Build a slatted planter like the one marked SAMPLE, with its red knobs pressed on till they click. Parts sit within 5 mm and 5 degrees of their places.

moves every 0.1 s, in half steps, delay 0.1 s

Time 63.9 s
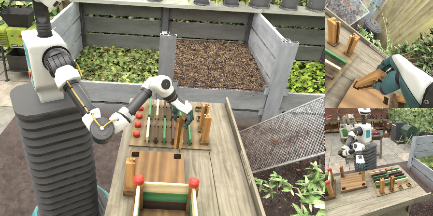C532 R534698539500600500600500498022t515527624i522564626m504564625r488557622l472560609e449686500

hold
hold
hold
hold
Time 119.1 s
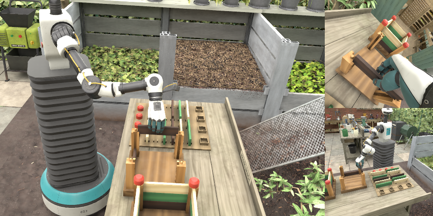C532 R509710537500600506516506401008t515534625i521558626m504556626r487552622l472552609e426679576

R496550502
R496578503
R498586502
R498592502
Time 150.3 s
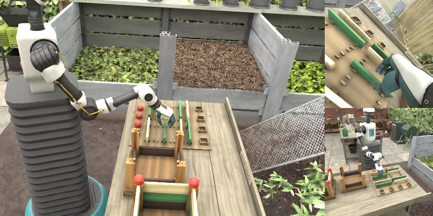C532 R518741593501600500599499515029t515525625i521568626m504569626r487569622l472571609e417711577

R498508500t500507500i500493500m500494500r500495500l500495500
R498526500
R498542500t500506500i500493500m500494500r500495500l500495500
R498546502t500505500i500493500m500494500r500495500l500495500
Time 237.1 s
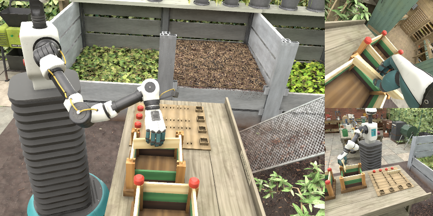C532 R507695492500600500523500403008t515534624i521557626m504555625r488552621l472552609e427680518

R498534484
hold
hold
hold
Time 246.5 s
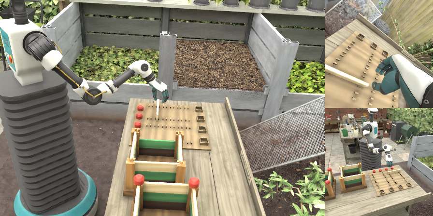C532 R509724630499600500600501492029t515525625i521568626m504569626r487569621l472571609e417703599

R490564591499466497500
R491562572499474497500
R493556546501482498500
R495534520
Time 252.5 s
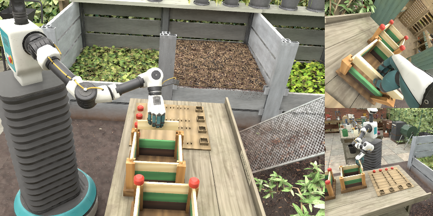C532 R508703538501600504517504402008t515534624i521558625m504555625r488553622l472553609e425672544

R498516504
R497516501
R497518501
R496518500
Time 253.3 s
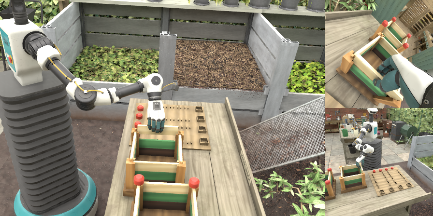C532 R508710538501600504517504402008t515534624i521558625m504555626r488552621l472553609e424675545

R497512501
R497530501
R497538501
R497530501499500502500
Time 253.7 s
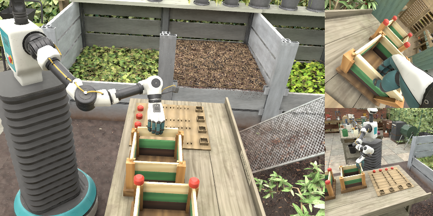C532 R509714538501600504517504402008t515534624i521558625m504555626r488552621l472553609e424676546

R497520501
R496516503
R497508501
hold
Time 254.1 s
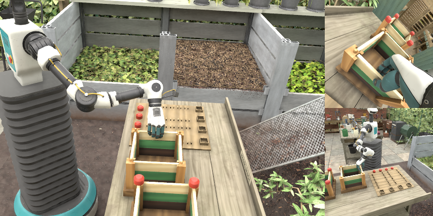C532 R509719538500600504517504402008t515534624i521558625m504555626r488552621l472553609e423679548

hold
Rt500509497i500494498m500498498r500499500
Rt500503499i500498499m500499499r500499500
Rt500499500i500501500m500501500r500501500l500501500
Rt500497500i500503500m500503500r500504500l500504500
Rt500495500i500505500m500505500r500505500l500506500
Rt500484500i500517500m500518500r500520500l500520500
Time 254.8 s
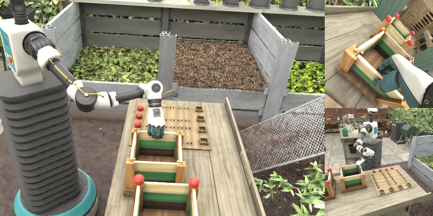C532 R509719538500600504517504402011t515532624i521560625m504556626r488553621l472554609e423680549

Rt500476500i500525500m500528500r500525501l500527501
Rt500481500i500520500l500521501
Rt500490500r500513500l501512499
Rr500509499l501507499
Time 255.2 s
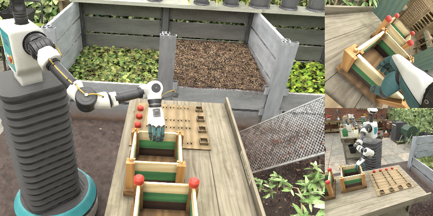C532 R509719538500600504517504402057t515510625i521583625m504583626r488578622l472581610e423680549

hold
hold
R497492501
R497464501
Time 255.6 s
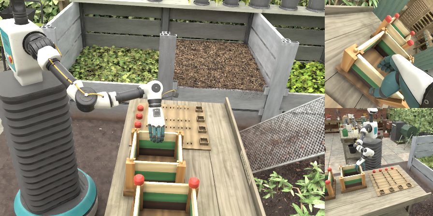C532 R509719538500600504517504402063t515508625i521586625m504586625r488586622l473588609e423680549

R496432504l500501500
R495406515501494498500
R487408534500488500500l500499500
R481448564500478500500
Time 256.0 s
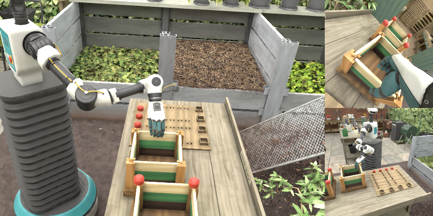C532 R509709539500600504518504402063t515508625i521586625m504586625r488587621l473589609e424675546

R474496595500468500500l499501500
R471530611500464500500l500501499
R472538613500462500500l500502499
R472538613500462500500l500502499
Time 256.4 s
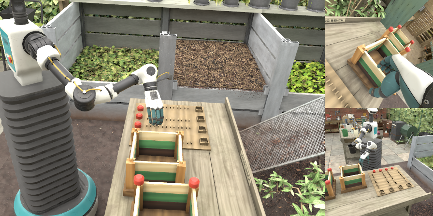C532 R504705554500600504536503407063t515508625i521586625m504586625r488587621l473586610e422676545

R473538612500462500500
R472538613498462499500
R474538614498462499500
R474538614500462500500
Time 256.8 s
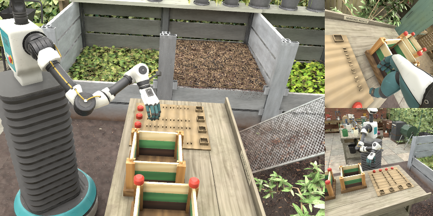C532 R499713576499600503559503419063t515508625i521586625m504586625r488587621l473588609e418692556

R474538614500462500500
R471538611501462498500
R471538611499462497500
R472538609499462497500
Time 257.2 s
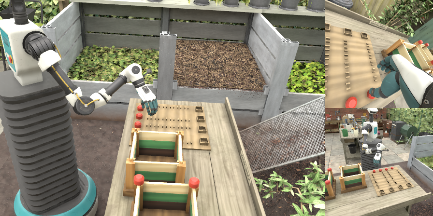C532 R494721598499600502578502437063t515508625i521586625m504586625r488587621l473588609e411706575

R472538613500462500500
R472538613500464500500
R473538612500464500500
R471538611499462497500
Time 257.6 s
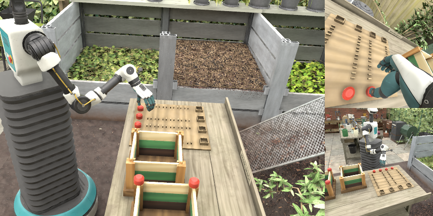C532 R489729619499600501591501458063t515508625i521586625m504586625r488587621l473588609e402713593

R471538611499462497500
R471538611501462498500
R473538607500464500500
R478542583500472500500
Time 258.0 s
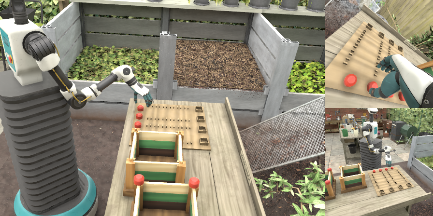C532 R483737641500600500599500483063t515508625i521586625m504586625r488587621l473588609e393715609

R485544557500480500500
R491530527
R495512509
hold
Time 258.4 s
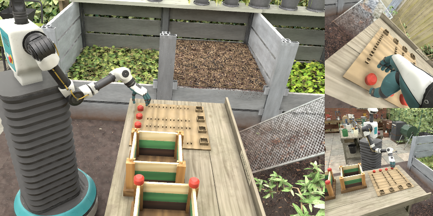C532 R480745654500600499600500498063t515508625i521586625m504586625r488587621l473588609e388715616

hold
hold
R497514501t500511500i500488500m500488500r500488500l500488500
R497532501
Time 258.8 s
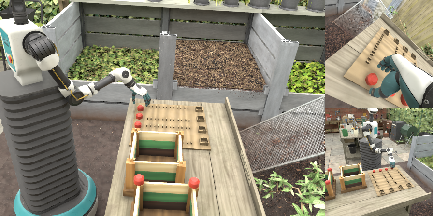C532 R480745654500600500600500498063t515508625i521585625m504586625r488586621l473588609e388715616

R496544500t500511500i500488500m500488500r500488500l500489500
R497538501t500510500i500493500m500489500r500489500l500491500
R497524501t500509500i500495500m500495500r500495500l500495500
Rt500499500i500499500m500499500r500494500l500495500
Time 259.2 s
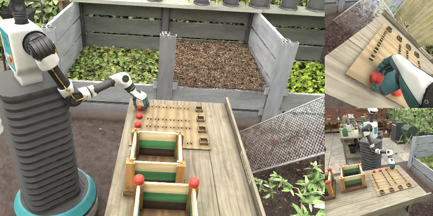C532 R480753654500600500600500498035t515521625i521571626m504570626r488569622l473572609e387715615

Rt501514496i500492498m501496498l500496500
Rt502529490i499484496m501492497
Rt504539485i499479494m501489496
Rt504538485i499479493m500488496
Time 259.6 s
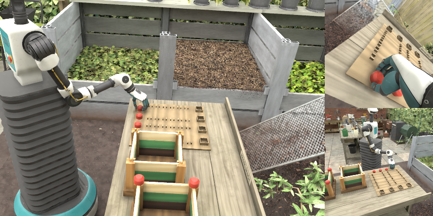C532 R480754654500600500600500498032t515523624i521570625m504570625r488566622l473567609e387716614

Rt504538484i499476492m500486495r500497500l500498500
Rt503536486i499477493m501486496
Rt503533488i499478494m501487496r500498500
R498494499t502530489i499480494
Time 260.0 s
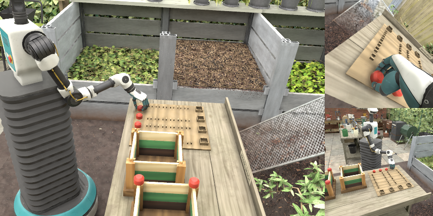C532 R480754654500600500600500498031t516524624i522570625m503571625r488563622l473565609e387716614

R498468499t502527491i498483495m501488496
R500434496500498500500t501522494i498485496m501490497
R505402485501492498500t501514497i499489498m501492498
R511390470500486500500t501514497
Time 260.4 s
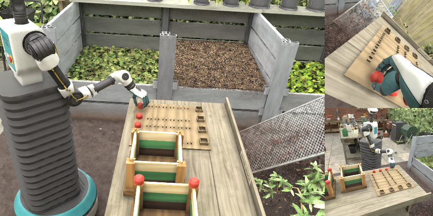C532 R480747653500600500600500499032t515523624i521570626m504570626r488563622l473565609e387715615

R515388454500482500500t501514497i499490498m501493498
R516388446500478500500
R518392442500476500500t501516496m500494498
R518392442500476500500t501517496i499490497
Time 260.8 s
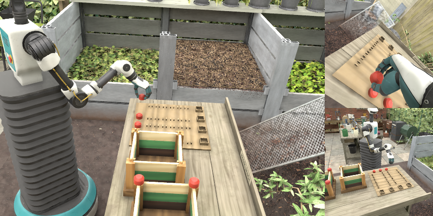C532 R484726644500600500599500511033t515522624i521570626m504570626r488563622l473565609e395714609

R518392442500478500500t501519495i499489497m500493498
R517392444500478500500t501520495i500488497
R515404452500480500500t501521495m501492498
R511426461499484502500t502522495i499487497
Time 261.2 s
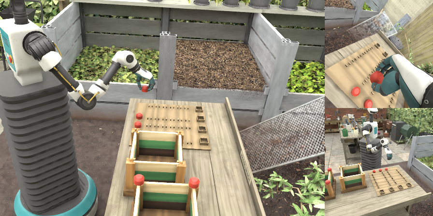C532 R488706633500600500596500526033t515522624i521570626m503570626r488563622l473565609e410708594

R505456478t502522494
R499480493500496500500t501520495i499488497
R496494503t501519495
Rt501518495
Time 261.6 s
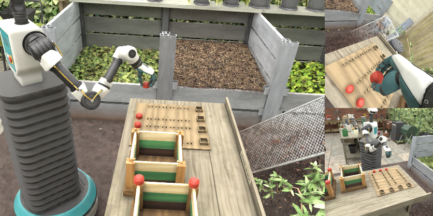C532 R489698629500600500595500532033t515523624i521570626m504570626r488563622l473565609e418702585

Ri499488497
Rm500492497
hold
R498498499t502520495
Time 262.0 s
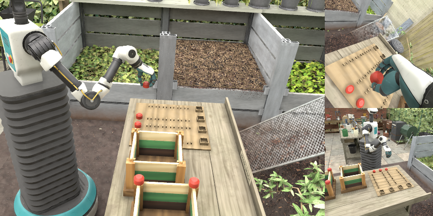C532 R489698629500600500595500532033t515522624i521570626m503570626r488563622l473565609e418702585

hold
hold
hold
B499499499
B498496498
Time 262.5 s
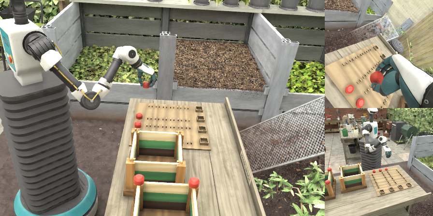C532 R489699629500600500595500532032t516522624i521570626m503569626r488563622l473565609e418702584

B496492495
B493487492
B490483489
R497496496 B487479487
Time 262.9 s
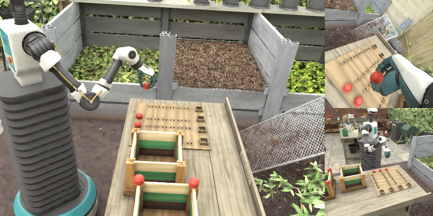C532 R490699624500600500595500531032t516522624i521570626m503569626r488563622l473565609e418702579

B485476485
Rt500521495i499487497 B484472483
B482469481
B480466479
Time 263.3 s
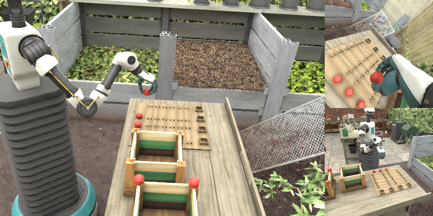C532 R491699605500600500596500527032t516522624i521570626m503569626r488563622l473565609e417702565

B478464477
B478462476
Rt501520495i499488497 B477461475
B476459474
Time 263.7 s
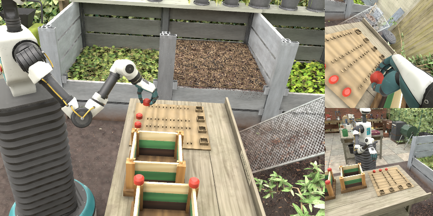C532 R492699578500600500598500521032t515522624i521570626m503570626r488563622l473565609e416702543

B475459474
B475459474
B475459474
B477460475
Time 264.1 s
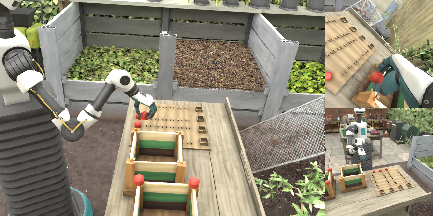C532 R490699547500600500599500513033t515522624i521570626m503570626r488563622l473565609e412702517

B477462476
B479465478
B480467479
B482468480
